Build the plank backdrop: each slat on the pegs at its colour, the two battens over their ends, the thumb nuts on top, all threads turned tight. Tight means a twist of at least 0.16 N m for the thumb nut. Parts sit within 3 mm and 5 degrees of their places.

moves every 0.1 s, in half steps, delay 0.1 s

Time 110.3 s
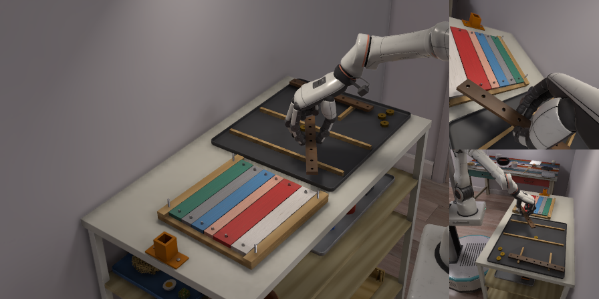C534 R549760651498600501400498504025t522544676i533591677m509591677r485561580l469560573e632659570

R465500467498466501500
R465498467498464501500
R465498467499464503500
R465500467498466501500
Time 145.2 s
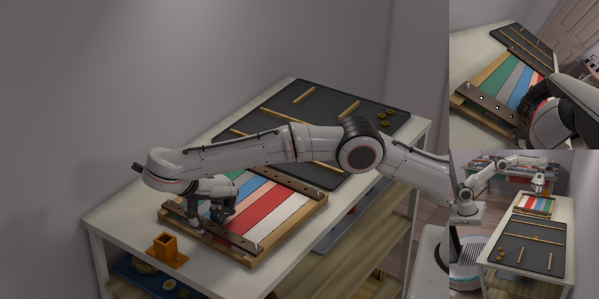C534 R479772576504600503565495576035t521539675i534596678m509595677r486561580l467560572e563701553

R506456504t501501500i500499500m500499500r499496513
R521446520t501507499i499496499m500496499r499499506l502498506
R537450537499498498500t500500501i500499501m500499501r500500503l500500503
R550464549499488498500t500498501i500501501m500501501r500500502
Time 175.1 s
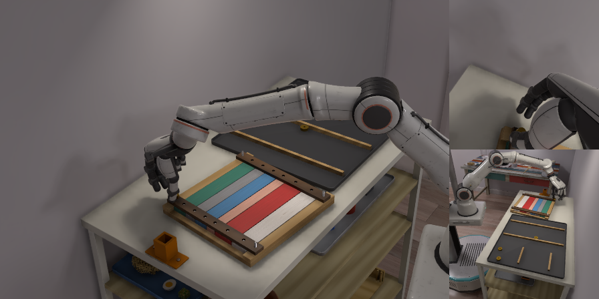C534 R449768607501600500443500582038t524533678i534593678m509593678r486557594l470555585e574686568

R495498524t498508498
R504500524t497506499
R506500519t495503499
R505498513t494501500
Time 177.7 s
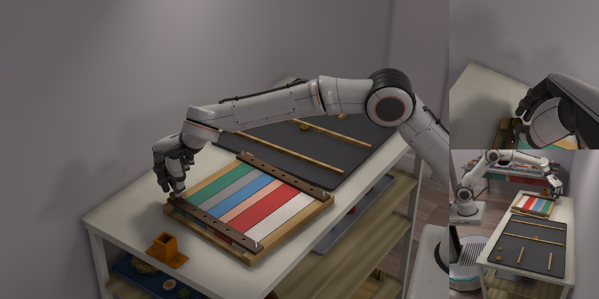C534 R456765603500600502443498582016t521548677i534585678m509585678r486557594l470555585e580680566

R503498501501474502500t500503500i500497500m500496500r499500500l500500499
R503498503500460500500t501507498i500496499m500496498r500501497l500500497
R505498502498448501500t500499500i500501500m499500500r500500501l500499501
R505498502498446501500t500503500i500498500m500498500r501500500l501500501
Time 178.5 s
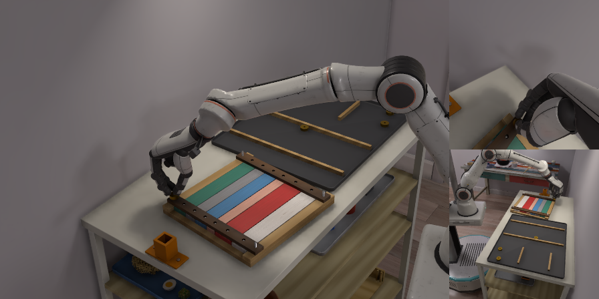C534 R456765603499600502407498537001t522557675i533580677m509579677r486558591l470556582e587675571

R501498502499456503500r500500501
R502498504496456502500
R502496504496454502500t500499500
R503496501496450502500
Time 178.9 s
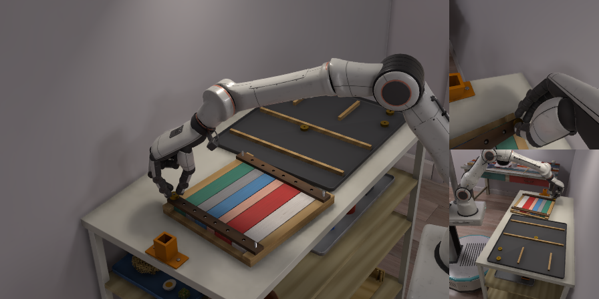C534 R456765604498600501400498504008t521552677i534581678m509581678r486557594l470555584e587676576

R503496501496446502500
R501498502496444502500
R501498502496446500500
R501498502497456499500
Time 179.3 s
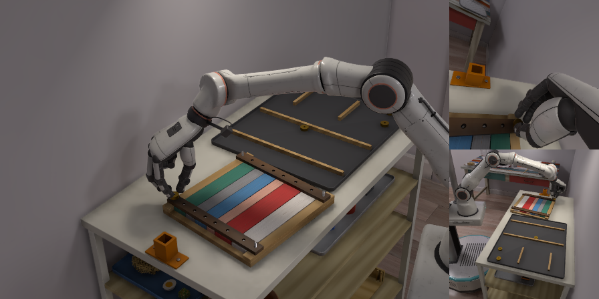C534 R456765604497600500406498465008t521552676i534581678m509581678r486557594l470555584e581683582

R503498501497468499500
R503504501497484499500
R503512501
R503516501498504501500
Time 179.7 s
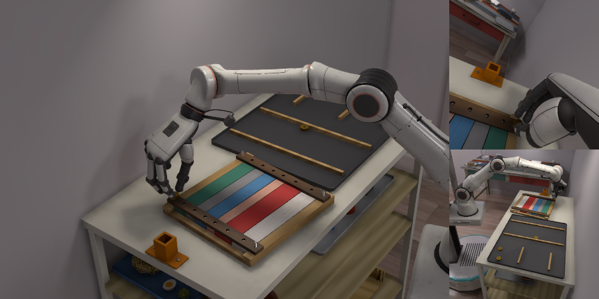C534 R456766604498600499418498443008t521552676i534581678m509581678r486557594l470555584e576690587

R503516501500510500500
R504516500500518500500
R504516500499530498500m500502502
R504516500499544498500
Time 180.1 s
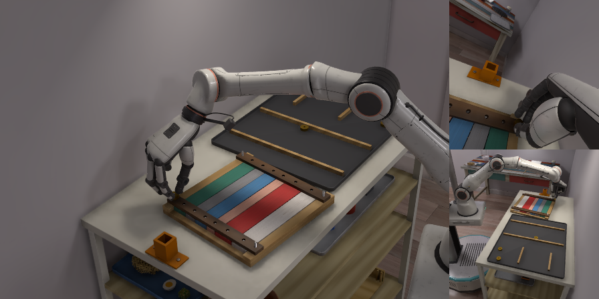C534 R455767604497600498414496449008t521551677i534581678m509580676r486557594l470555584e577688585

R504516498501554497500m501502503
R506516498501554497500m501503503
R508516499501552497500m501503504
R508518499501550497500m500504504
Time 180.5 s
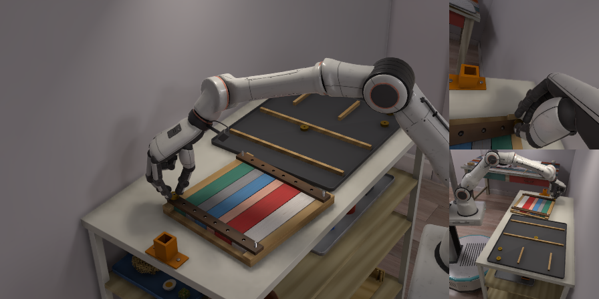C534 R455766604497600499401497484008t521551676i534581678m509580677r486557594l470555584e584680580

R507518497501546497500
R507520497501544497500
R506520498501544497500m500504503
R506520498500542496500
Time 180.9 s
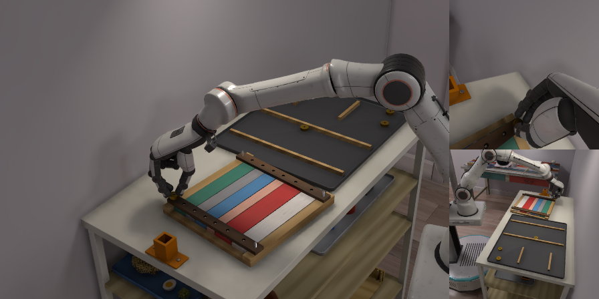C534 R455766604496600500402496520008t521551676i534581678m509580677r486557594l470555584e587676574

R505520496500544496500m500505503
R506520498500546496500
R506518498500550496500m500505504
R506518498499554498500
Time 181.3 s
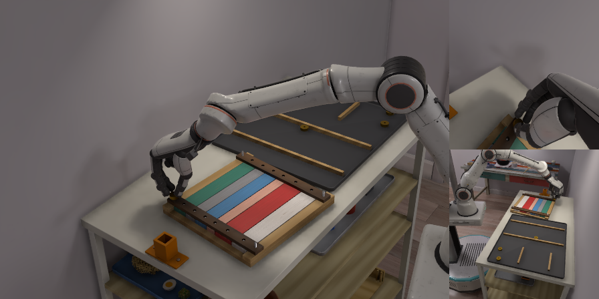C534 R455766604497600502414496551008t521551676i534581678m509580677r486557594l470555584e587675570

R506518498499558498500m501505504
R506518498500558496500
R503518497500558496500m501506503
R503520497499558498500
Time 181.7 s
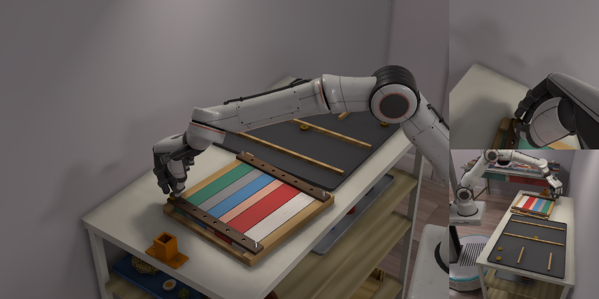C534 R455766604497600503442496582008t521551676i534581678m509581678r486557594l470555584e581679566

R503518497499558498500m500505503
R503518497498558496500
R501518497497556497500
R503518497497546497500m500505503
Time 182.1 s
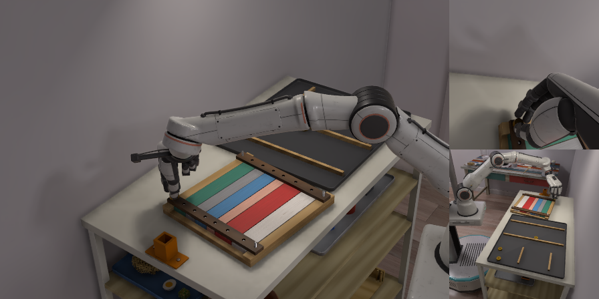C534 R455766604499600505483495598008t521551676i534581678m509581678r486557594l470555584e570691563

R503518497497532497500
R503518497497516497500
hold
Rm500504503
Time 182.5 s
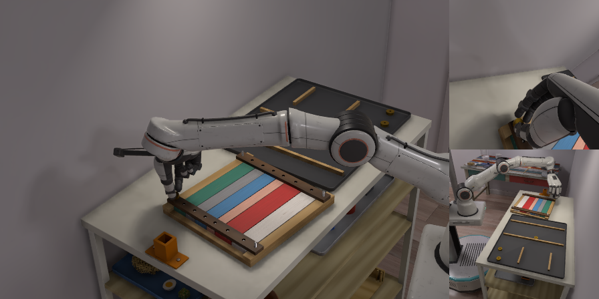C534 R455766604500600504508496600009t521551676i534581678m509582678r486557594l470555584e561703562

hold
hold
hold
R506496498t500495500i500505500m500509503
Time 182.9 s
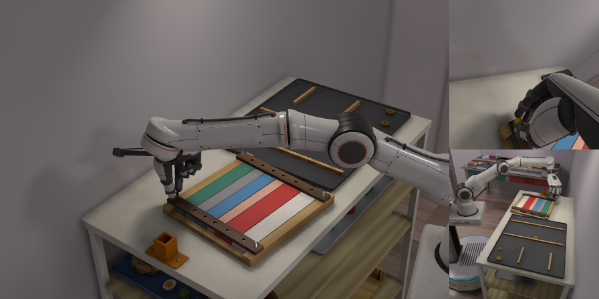C534 R455766604501600504508496600009t521551676i534581678m509582678r486557594l470555584e561704562

R512476502t500490500i500510500m500516502
R534464519t500489500i500511500m500518501
R557464535501496502500t500493500m500505498
R563478539501486502500m500497498
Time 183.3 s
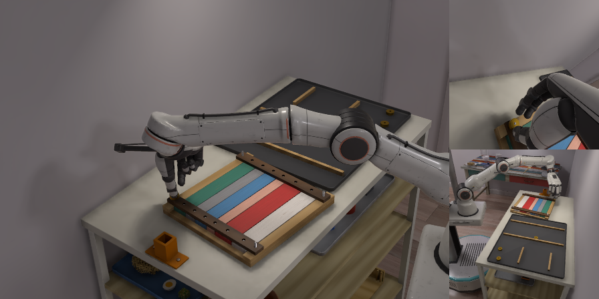C534 R458762605502600504508496600030t521543676i534590678m509597680r486557594l470555584e564699563

R562490535498476501500
R569496541499474498500m500497499
R582498548500476500500
R595500554500476500500m500499500
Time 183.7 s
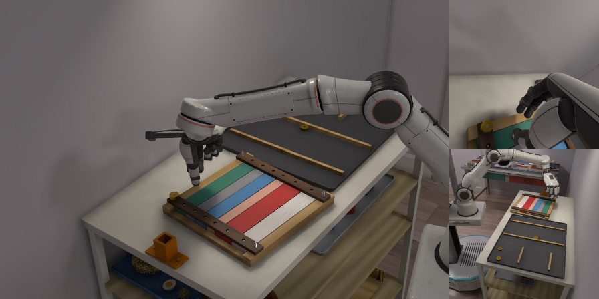C534 R472760614501600503492497600032t521540676i534593678m509594678r486557594l470555584e581679566

R599498557500476500500
R597500558500476500500
R597500558499476498500
R596498556499476498500
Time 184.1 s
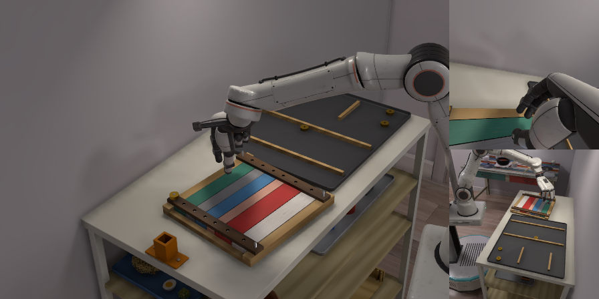C534 R492760626499600503473497596032t521540676i534593678m509593678r486557594l470555584e603666568

R596498556500476500500
R596500556500476500500
R596500556500476500500
R594498557499476498500
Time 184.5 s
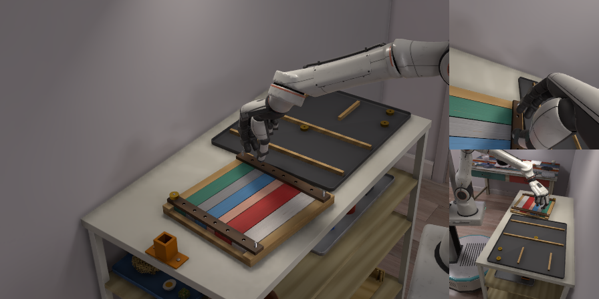C534 R513760638499600502455498589032t521540676i534593678m509593678r486557594l470555584e621660567

R591498554499478498500
R585498550500480500500
R576498544502480499500
R571498542501480497500
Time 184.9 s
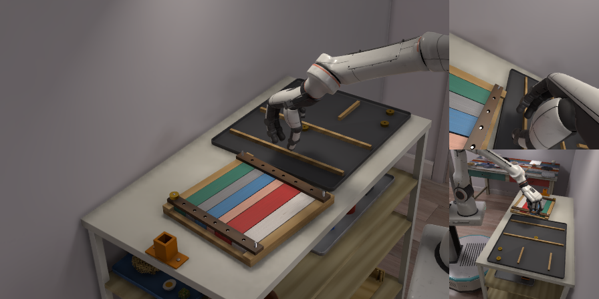C534 R533760650499600501440498580032t521540676i534593678m509593678r486557594l470555584e632658564

R569500541499482498500
R569500541500482500500
R570500540500482500500
R573498541499480498500
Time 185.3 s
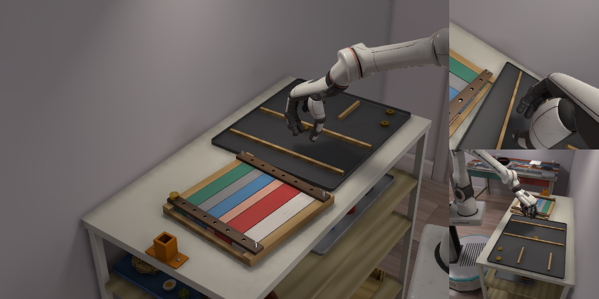C534 R548760660499600501429498571032t521540676i534593678m509593678r486557594l470555584e635658563

R575498545499480498500
R581500549499478498500
R588500553499476498500
R592500555500474500500
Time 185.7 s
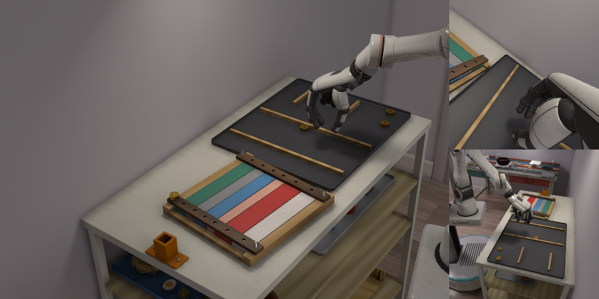C534 R565759670499600500419499559032t521540676i534593678m509593678r486557594l470555584e635658566

R594500557501474497500
R594500557501476497500
R594500557499476498500
R591502554498474496500
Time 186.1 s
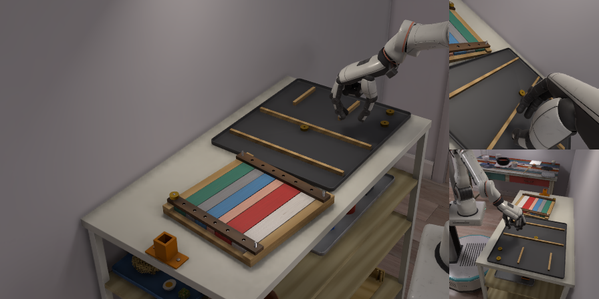C534 R586759683499600501410498543032t521540676i534593678m509593678r486557594l470555584e636660577

R586502551498472496500
R577504546498474496500
R565508538498482496500
R545522527500490496500
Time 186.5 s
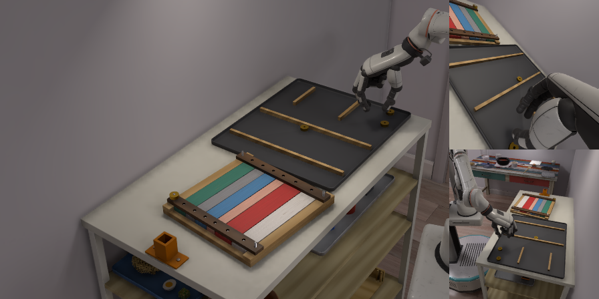C534 R605760694499600500403499524032t521540676i534593678m509593678r486557594l470555584e639664592

R530542516501496497500
R516550508
R505542502
R499526498
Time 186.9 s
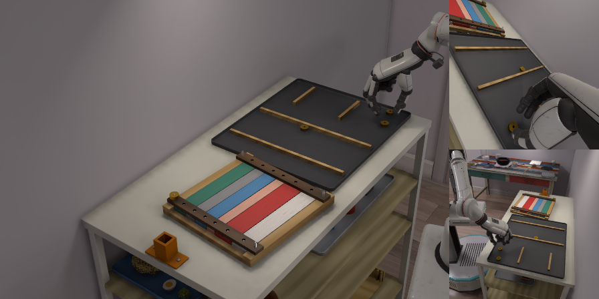C534 R613768699499600499402500519032t521540676i534593678m509593678r486557594l470555584e641668600

hold
hold
hold
hold
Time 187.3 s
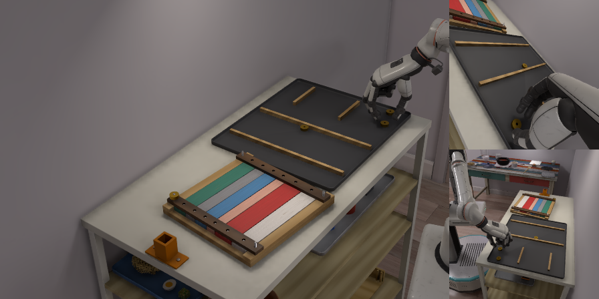C534 R613771699500600500402500519032t521540676i534593678m509593678r486557594l470555584e641669601

hold
R497498497
R496500495
hold
hold
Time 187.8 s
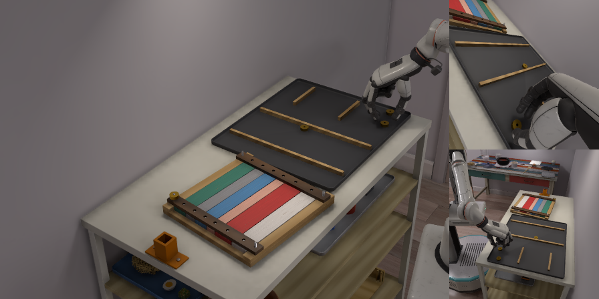C534 R612772698500600500402500519032t521540676i534593678m509593678r486557594l470555584e641668601

hold
R503510501
R503522501500502500500
R503528501
R502522499
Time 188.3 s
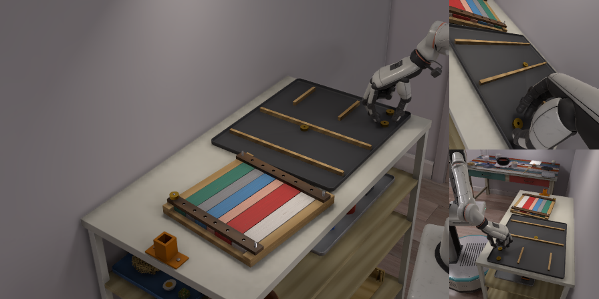C534 R612774699500600500402500520032t521540676i534593678m509593678r486557594l470555584e641669602

R499512498502500499500
hold
hold
hold
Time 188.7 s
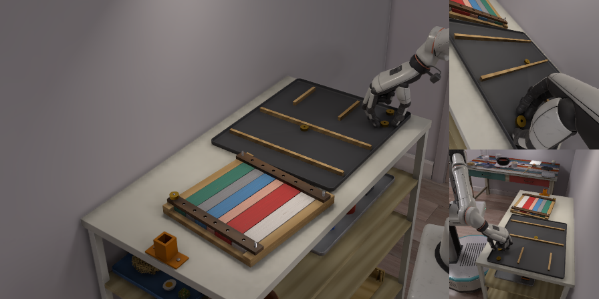C534 R613777699500600500402500520032t521540676i534593678m509593678r486557594l470555584e641670603

Rt500504500i500494500m500495500
hold
Rt500504500i500494500m500495500
Rt500504500i500494500m500495500
Rt500504500i500494500m500495500
